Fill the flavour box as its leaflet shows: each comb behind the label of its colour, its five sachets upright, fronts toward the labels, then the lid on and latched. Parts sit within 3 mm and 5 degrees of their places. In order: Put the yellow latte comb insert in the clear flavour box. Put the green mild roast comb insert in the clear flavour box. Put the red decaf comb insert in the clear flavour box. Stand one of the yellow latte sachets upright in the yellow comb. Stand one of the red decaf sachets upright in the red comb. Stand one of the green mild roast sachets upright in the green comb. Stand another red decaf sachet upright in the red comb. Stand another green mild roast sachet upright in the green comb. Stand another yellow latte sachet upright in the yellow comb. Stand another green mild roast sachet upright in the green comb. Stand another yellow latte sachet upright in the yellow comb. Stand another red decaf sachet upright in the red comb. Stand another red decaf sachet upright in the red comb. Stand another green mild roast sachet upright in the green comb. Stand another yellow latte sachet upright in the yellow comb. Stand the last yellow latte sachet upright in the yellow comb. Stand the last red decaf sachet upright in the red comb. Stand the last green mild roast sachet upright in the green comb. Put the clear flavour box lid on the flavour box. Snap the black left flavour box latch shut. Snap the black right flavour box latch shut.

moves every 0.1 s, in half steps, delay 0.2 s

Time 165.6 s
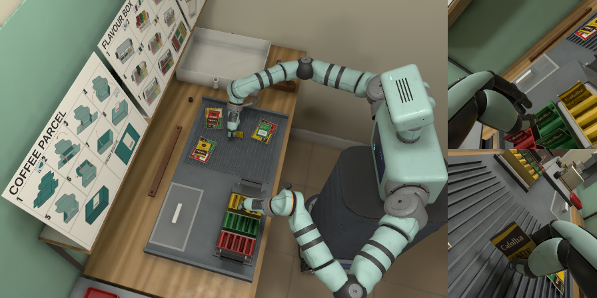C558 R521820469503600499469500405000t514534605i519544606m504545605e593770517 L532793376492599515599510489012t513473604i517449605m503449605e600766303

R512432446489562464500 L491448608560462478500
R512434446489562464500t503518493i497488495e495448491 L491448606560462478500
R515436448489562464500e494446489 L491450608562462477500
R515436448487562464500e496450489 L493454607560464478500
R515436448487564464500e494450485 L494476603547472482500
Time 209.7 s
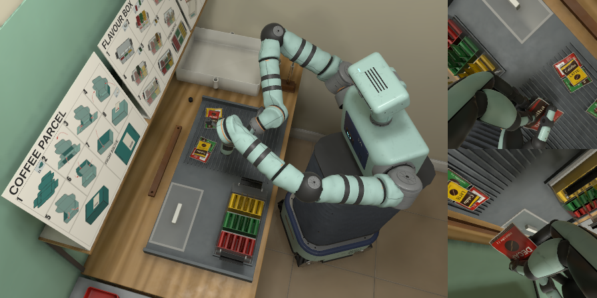C558 R511780438401509513498575434000t513533604i518542605m504545604e554725511 L514775432513561578511421560000t513467604i517456606m504456605e574743371

R504494499t500498500i500502500m500502500 L504494499t500491497m500503499
R502494499t500498500i500506501m500503500 L504494499
R503496501t501493499i500513499m500508500 L503492497
R505500507t501486499i500520499m500513500 L503488490
R506506517t501483500i500520499m500517501 L501480480
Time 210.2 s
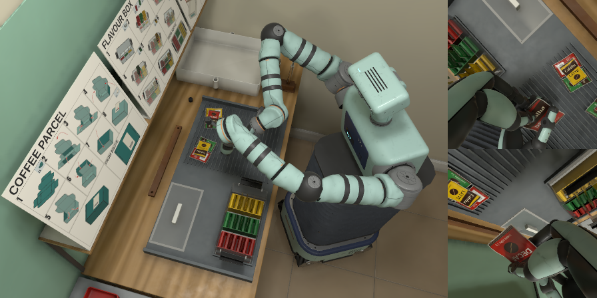C558 R511779438401509513498575434003t512529605i517543606m504547605e554725512 L514774431513561578511421560000t512467604i517456606m504456605e574743371

R512520532497502499500t500482500i500520500m500518501 L499468464
R512528543489512498500t500482500i501518500m500518500 L498466449499506503500
R500528545473532495500t500482500i501518500m500519500 L501478435494518513500
R488526543461548493500t500483500i501517500m500519500 L506494425491532521500
R487522539456552491500m500513500 L509506422490540525500
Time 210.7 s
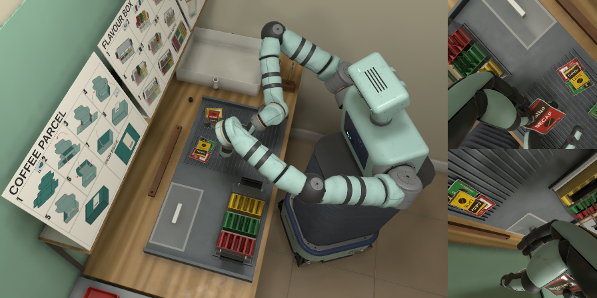C558 R512784446402511519494571430053t513506605i517572606m504572605e555730518 L513768422514563577515422561000t512467604i517456606m504456606e575740365

R487520539454552492500t500494499i500506499 L511510421489544528500
R486518542456552491500e499516509 L514512422487546528500
R484518542456552491500e500514506 L514512424487546528500
R484518542454552492500e502514512 L512512425487546528500
R484518542454552492500 L512512423487544528500
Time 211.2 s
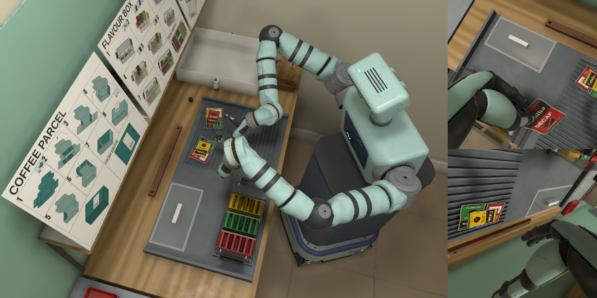C558 R509791458420532551464543417081t513492604i518587605m504587605e554735521 L515771403523574563552435556000t512467604i517456606m504456606e579745349

R485520544456552491500 L514514422489544528500
R483518545456552491500 L514514424488546526500
R483518547454552492500 L514514424487546528500e534550453
R484518549454552492500 L514514424487546528500e535554457
R484520549456550491500 L514514424487546528500
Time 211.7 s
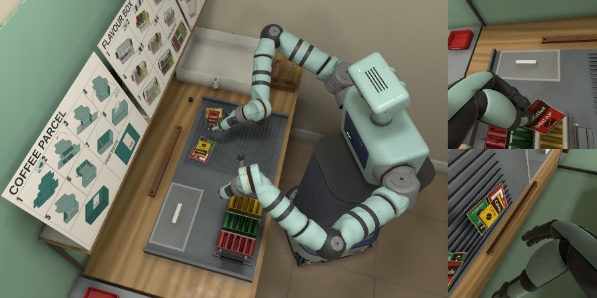C558 R505799470454563562427514433081t513492604i518587605m504587605e556738526 L518776381524587543586460531000t512467604i517456606m504456606e587755331

R482518549456550491500 L515514426487544528500
R482518549456552491500 L514514424487544528500
R485520551456552491500 L513518427488544526500
R485520551454552492500 L512526436489540523500
R485524551456550491500 L510536453492528518500
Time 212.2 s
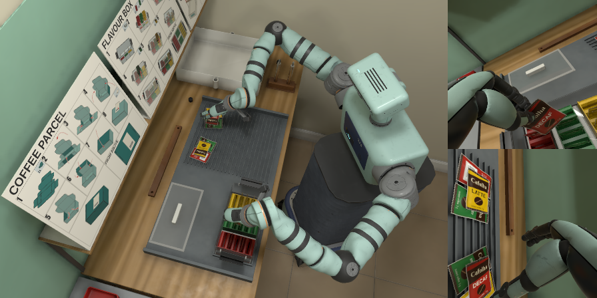C558 R500806485491591540402500478081t513492604i518587605m504587605e562742536 L521781357511597522599491490000t512467604i517456606m504456606e602770318

R487526550459548492500e516504520 L507546478495514508500
R489532545464542494500 L504552494
R492546531475528496500 L503552501e506538511
R497550516486516497500 L503544501
R500528506 L503522501
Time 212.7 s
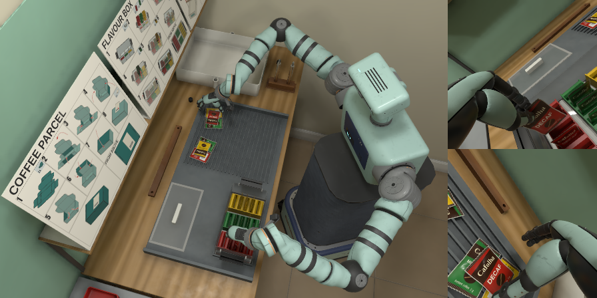C558 R497814495507600505402506518081t513492604i518587605m504587605e566743541 L523792349504599516596500473000t512467604i517456606m504456606e607778316

L502504499
R504496499501500502500
hold
hold
hold
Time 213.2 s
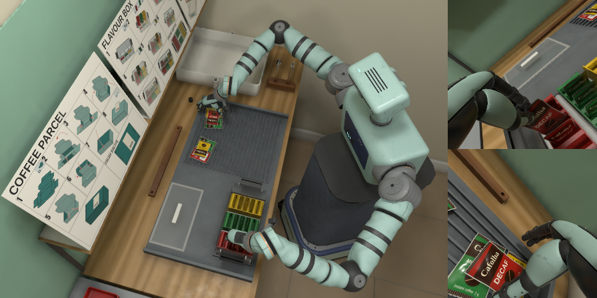C558 R496821497509600498404509525081t513492604i518587605m504587605e565746541 L523798349505599516596500473000t512467604i517456606m504456606e608783317

hold
R502494499 L501496502
hold
R502496499
hold
hold
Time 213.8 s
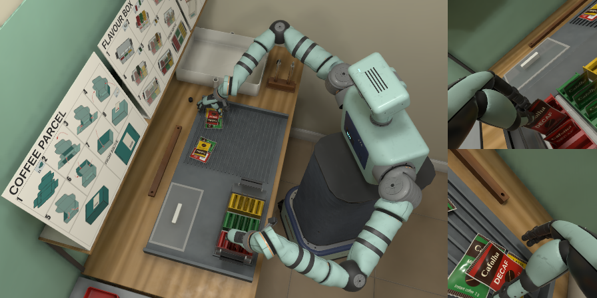C558 R496821497509600498404509525081t513492604i518587605m504587605e565746541 L522798349505599516596500473000t512467604i517456606m504456606e608783317

R501508502 L504500500506498511500
R499518503498500501500 L504502500512494521500
R500518500 L504504499
R502514499 L504508499504498505500
R501512502 L502512499
R501510502 L502514499
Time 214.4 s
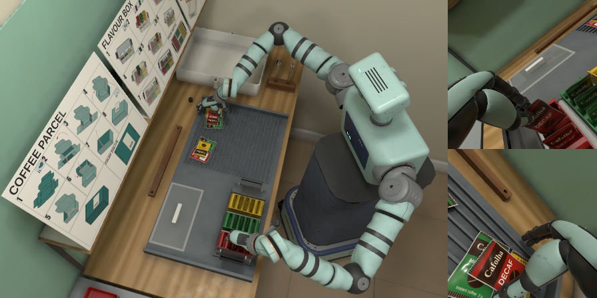C558 R496825497509600497404509525081t513492604i518587605m504587605e565748541 L522799349495598521597510476000t512467604i517456606m504456606e612787316

L502508499496500501500
L502502499494500502500
hold
L502496499498500501500
R502498499
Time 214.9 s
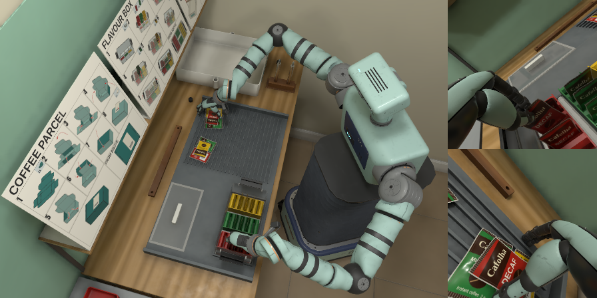C558 R496827497508600497404509525081t513492604i518587605m504587605e564749540 L522802349494598519597511476000t512467604i517456606m504456606e613789317

hold
Rt500505501i500495501m500498500
R500496500t500511501i500489501m500492500 L504498500498498501500
R498496501t500514501i500486501m500488500 L504500499496496500500
R496496501499500498500t500511500i500501500m500488500 L503502501496498500500
R498496501t500509500i500503500m500502500 L503504503494500502500
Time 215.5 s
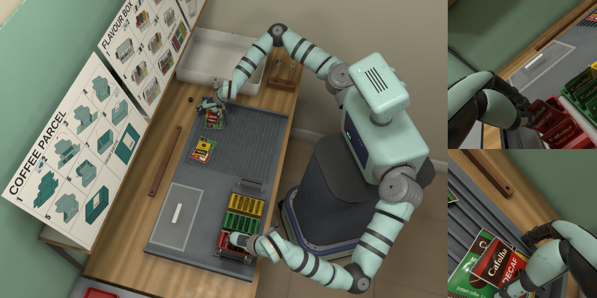C558 R495827497508600497404509525076t513496605i518584605m504585605e564749540 L522802349494598518597511477000t512467604i517456606m504456606e613789317

R498496501t500510500 L507506506493500503500
R498496501499500498500t500512500 L505506509489500504500
R496498501t500502500i500497501m500496500 L504506511486500503500
R494498502t500504499i499492501m500492500 L506508515484500504500
R495496504501500497500t500501500i500495500m500496500 L505508513484500504500
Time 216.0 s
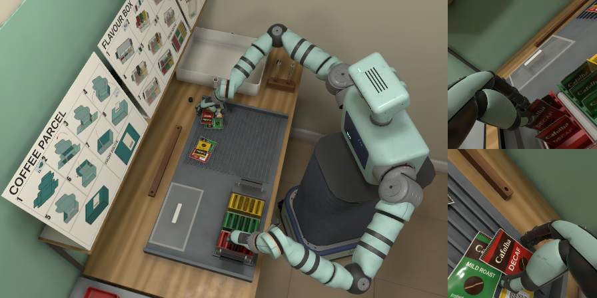C558 R494827498510599497404511525059t513512605i518584605m504583605e563749539 L523805350492599511597511477000t512467604i517456606m504456606e614790317

R497496503i500492500m500494500 L504504511489500504500
R496496501499500498500t500502500i500492499m500490500 L505500507494500502500
R496496501t500502500i500491500m500488500 L503498503
R496498501499500498500i500491500m500488500
R496498501499500496500t500499500i500492500m499500500
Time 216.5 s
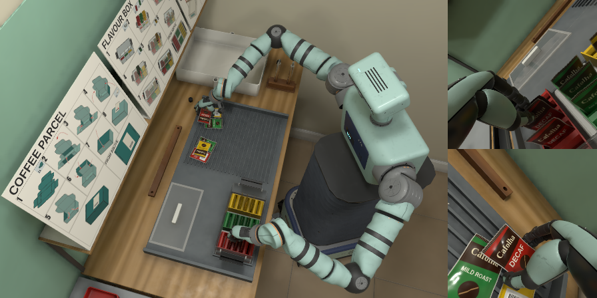C558 R492827498512599496404513525044t513516605i518572606m504572606e563750538 L523807352489599500596511476000t512467604i517456606m504456606e613791318

R496498501499500496500t500505499i500499500m500499499
R498498501499500496500t500506498
R496496501499500496500t500509498i500499499m500497499
R494496502499500496500t500506499i500497499m500497500
R494496502500500496500t500505500i500496499m500497500
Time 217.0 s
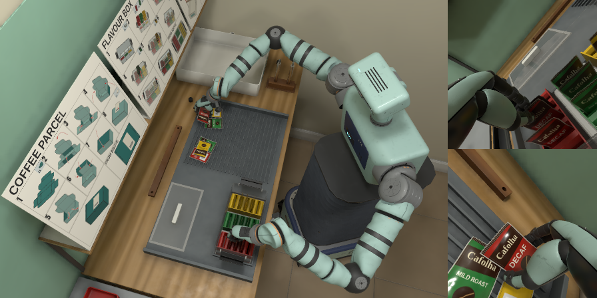C558 R491827499515599495404516525036t513519604i518567606m504567605e562750537 L523807353489599500596511476000t512467604i517456606m504456606e613791318

R496496501500500496500t500504500i500496500m500497500
Rt500494501i500496500m500496500
Rt500498500i500498500m500499500
Rt500503499i500495499m500497499
Rt500496501i500499501m500499501
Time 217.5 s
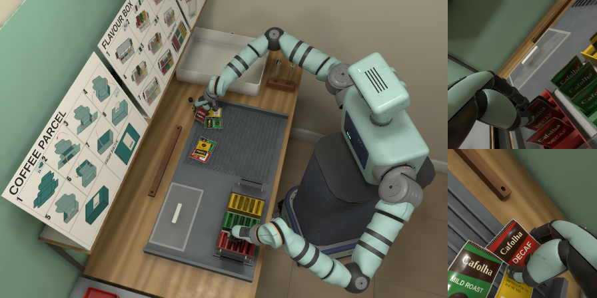C558 R489827499519598495405520525025t513525603i518562605m504563605e561750536 L523807352489599500596511476000t512467604i517456606m504456606e613791318

Ri500500501
R502498499m500500501
hold
hold
hold
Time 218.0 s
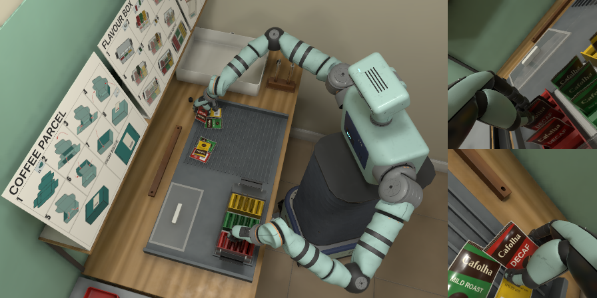C558 R489827499519598495405520525029t513519605i518561606m504561606e560751536 L523807352489599500596511476000t512467604i517456606m504456606e613791318

hold
R503494501501500508500t500504500i500495500m500496500 L502498499t501494498i500504498m500503499
R504492500503500514500t500506500i500494500m500495500 L501498497498500501500t500498500i500501500m500501500
R506492498504500516500i500493500m500495500 Lt500501500i500499500m500499500
R504492499504500518500t500505500i500493500m500494500 Lt500501500i500499500m500498500
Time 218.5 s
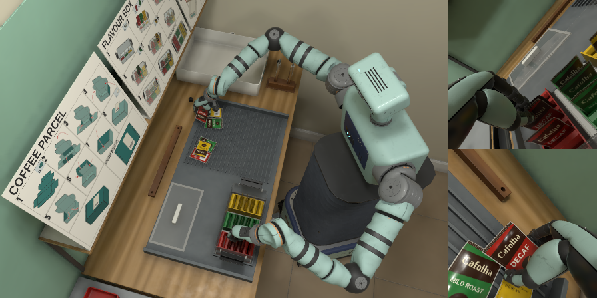C558 R489827499515599496404516525026t513520605i518559606m504559606e561750537 L523807352489599500596511476000t512468604i517456606m503456606e613791318

R504492500504500518500t500504500i500493500m500494500 Lt500502499i500499499m500498499
R504492499504500516500t500505500i500493500m500494500 L503494501t500502500i500494501m500497500
R504494499t500505500i500493500m500494500 L503484501t500503500i500493500m500496500
R504496499501500504500t500505500i500493500m500494500 L502474499t500503500i500491499
Rt500505500i500494500m500494500 L502460499t501501500i500492500m500497500
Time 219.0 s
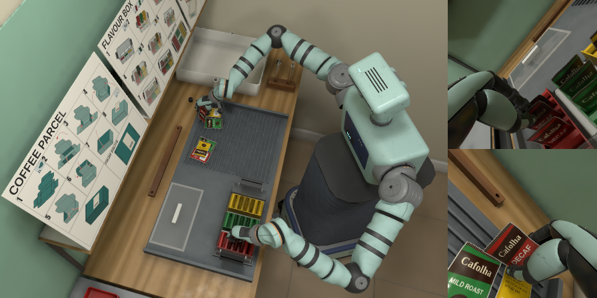C558 R489826499501600499403501525011t513526605i518550606m504551606e563750539 L523807352489599499596511476003t512471604i517457606m503453605e613791318

Rt500505500m500494500 L503446501i500497500
Rt500502499i500497499m500499499 L503440501t501499500
Rt501508497i499494498m500498498 L502442499
Rt501515494i499491496m500497497 L502462499m500500499
Rt502519493i499490496m500496498 Li501501499
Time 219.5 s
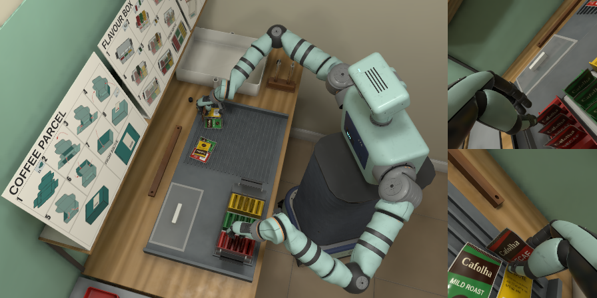C558 R489826499500600500403500525001t513530605i518543606m504545606e563750539 L523796352489599499596511476011t512472605i517448606m503449606e611784316

Rt502517493m500496498
Rt502517493i499489495m500495498
R502490499497500499500 L501494508504496500500t500503500i500497500m500497500e491508510
R503454486495496498500t502516494 L487480545522482496500t500506500i500493500m500494500e469504525
R507420467489492493500 L475466586541466491500e444494538
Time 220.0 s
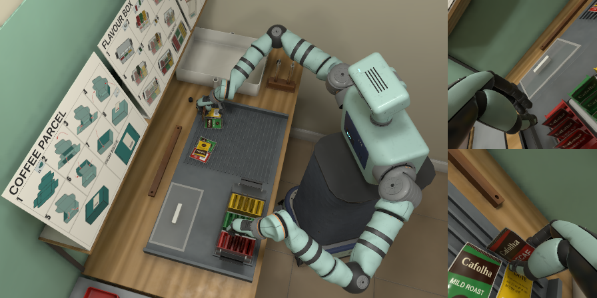C558 R489825499500600500403500525000t513532604i519542606m503545605e563750539 L523791352489599499596511476010t513472605i518450605m503449605e609782316

R512420436480484486500 L469460606550458490500e437490547
R515434409472476483500 L470460607552458489500e441492552
R515440396467474480500 L472460607552458489500
R516442394466474478500 L472460607552458489500
R517444391464472479500 L471460605552458491500
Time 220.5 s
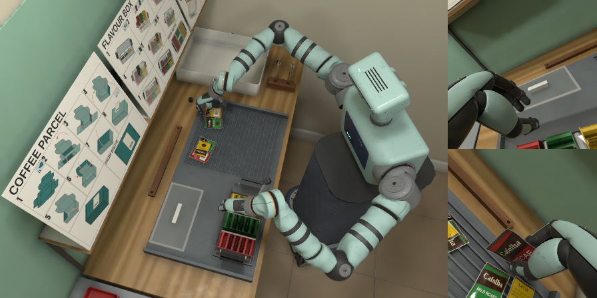C558 R492808483511598483401513510000t512532604i520542605m503545605e563743537 L516782378492593536599504513022t512477605i518443605m503444605e594779329

R517444391464472479500 L473462606552458491500
R517444391465474481500t503517493m501494497e467506451 L474462608552456491500
R517444391465474481500 L473466606550458490500
R517444391466472478500 L474486597538470492500
R515448398467474480500 L479506581525480497500
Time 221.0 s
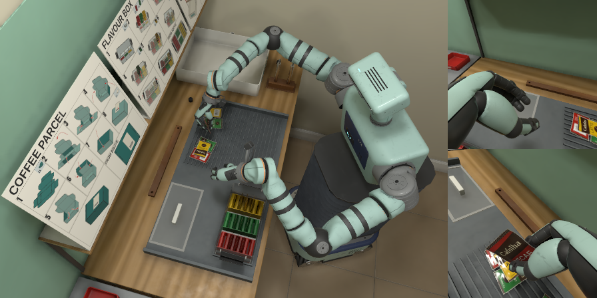C558 R496795456534586462406529482000t512532604i520541605m503545605e557744529 L508773406481571567588482544022t512478605i518443605m503443605e584777343

R510466436479486489500 L487506545513490500500
R507488478492496496500t504516494i496488495 L499500513504496500500
hold
hold
hold
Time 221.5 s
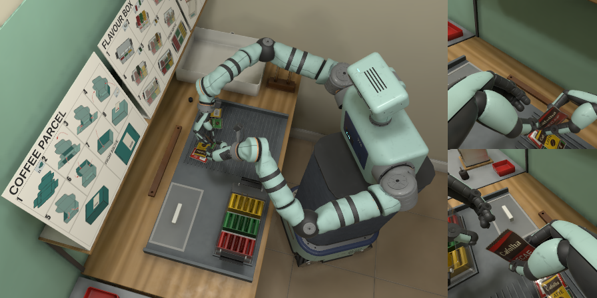C558 R499785436552571452415535459000t513532604i521542605m504545605e550747518 L502772423471557577578468553022t512478605i518443605m503443605e578777356

hold
L503498497
Rt505518493i494489495 L503498497
R504498499
hold
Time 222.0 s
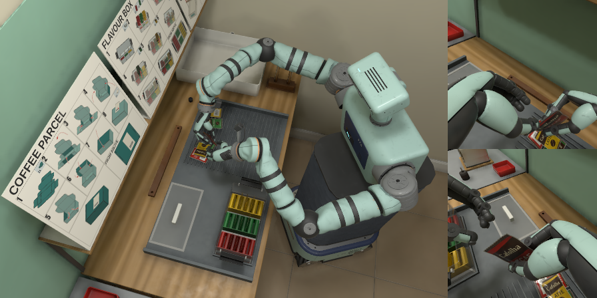C558 R499785436552571452415535459000t513531605i522539605m504545605e550748518 L502772423471557577578468553022t512478605i518443605m503443605e579778356

hold
hold
Rt506518493i497489495 L506496515485496506500t500494500i500504500m500504500
L507498531472492511500
L502504533479494508500i500504500m500504500
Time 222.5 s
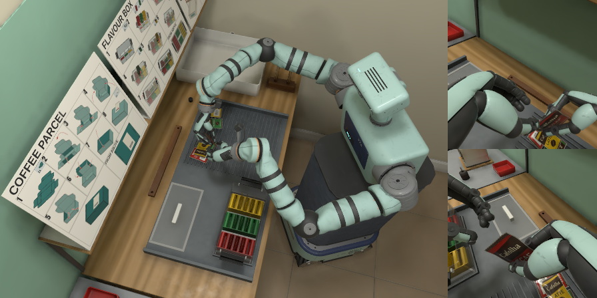C558 R499785436552571452415535460000t512531605i519540605m504545605e550748518 L502772423470558576578469554022t512478605i518443605m503444605e578777357

Ri501491496m500497498 L495514526t500495500i500504500m500504500
Ri502492497m500499499 L494514517t500495500i500504500m500504500
R502494495 L497510510i500504500m500504501
Rt500516494i499488495m500499500 Lt500495500i500499500m500504501
Rt498514494i499486494 Lt500495500i500498500m500504500
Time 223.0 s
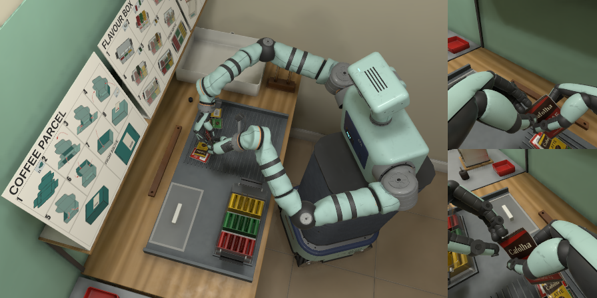C558 R499785436552571452415535459000t517533604i517543606m504542603e550748518 L501775430465566567577480560009t513470605i518449605m503449605e576776362

Lt500495500m500505500
Rt498512495i502487495m500498499 Lt500498500i500501500m500502500
Lt500495498i500505499m500502499
Rt497512495 Lt501492497i499508499m500502499
hold
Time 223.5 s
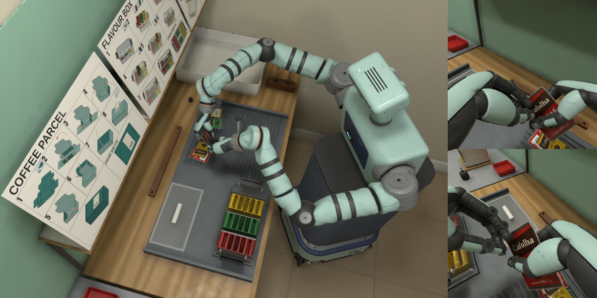C558 R499785436552571452415534459000t517536604i514543606m504541604e550748518 L501776431465566567577479560000t513464605i518448605m503456605e576776363

Rt496512494i502486494 Li499504499m500502499
L504496500t500499500i500501500m500501500
Rt495512495m500498499 L504494500
Rt501510496i497494497m500498499
Lt500497499i500502499m500502499
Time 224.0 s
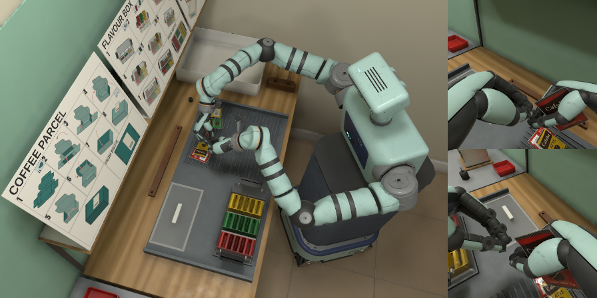C558 R499785436552571452415534459000t513539602i520538604m504541603e550748518 L501776431465565567577479560000t513461604i517453605m503456605e576776363

Rt502508497m500497499
Rt502508497
Ri497494497 Lm500501500
hold
Rt502502500i498497499m500499500
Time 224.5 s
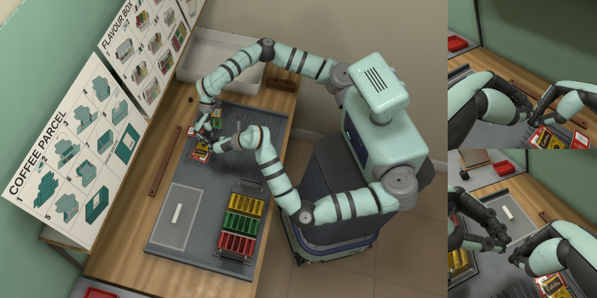C558 R499785436552571452415534459000t512541602i519538604m504542604e550748518 L501776431465565567577479560000t513462604i518453605m503457605e576776363

Rt501496501i501501501m500501501
Rt501495501i502501501
R500496506501494504500t501494501i502503501m500502501
R491492522505482513500t500484502i502514503m499512502
R482500539508470522500t500471502i503527504m499522502
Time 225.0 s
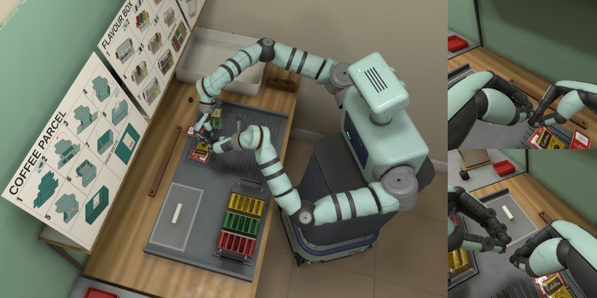C558 R499785436552571452415534459000t510539602i518539604m503543605e550748518 L501776431465565567577479560000t513462604i518453605m503457605e576776363

R478520551511460530500t500467501i502530502m499529500
R475538559513454534500t501476500i500520500m500521499
R476546560513454536500t501488500i498513498m501513499
R476548560513454536500m501504499
R476548560513452536500
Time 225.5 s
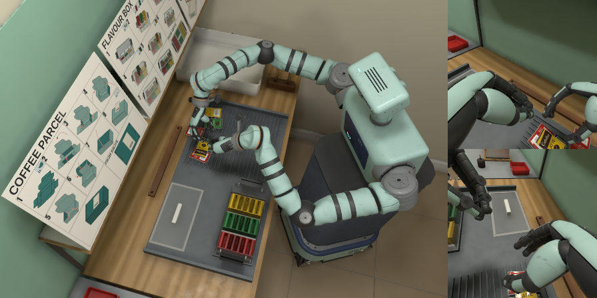C558 R492792450544586476427519434050t511507604i520569608m502571606e550753518 L501776431465565567577479560000t513462604i518453605m503457605e576776363

R477546560513452536500t501500500i499501499
R478546562513454536500e497522497
R477550560514456533500
R480556555514458531500i499500499
R486562542510466526500
